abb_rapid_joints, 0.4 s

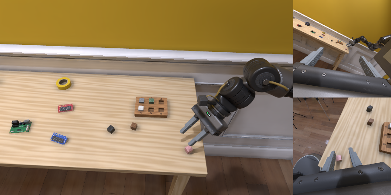R joints -47 53 59 109 -70 7 -132, 318 -576 69, 61 32 -73, 48 -88 1, 40. L joints 33 42 -18 121 -55 22 -102, 451 115 268, 5 -100 -7, -97 -7 22, 110. Torso joints 708. Camera 444 -229 672, 3 -64 -76, -100 -5 1
T_ROB_R: MoveAbsJ [-46.7,53.0,59.1,109.1,-70.1,6.9,-131.5], vmax, fine, tool0;
T_ROB_R: g_MoveTo 39.9;
T_ROB_L: MoveAbsJ [33.3,41.6,-18.4,121.3,-55.1,22.1,-101.5], vmax, fine, tool0;
T_ROB_L: g_MoveTo 110.0;
Set_torso [707.7];

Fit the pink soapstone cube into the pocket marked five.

T_ROB_R: MoveAbsJ [-47.5,51.5,57.1,110.2,-70.1,8.3,-135.5], vmax, fine, tool0;
T_ROB_L: MoveAbsJ [33.2,41.7,-18.3,121.3,-55.1,22.1,-101.5], vmax, fine, tool0;
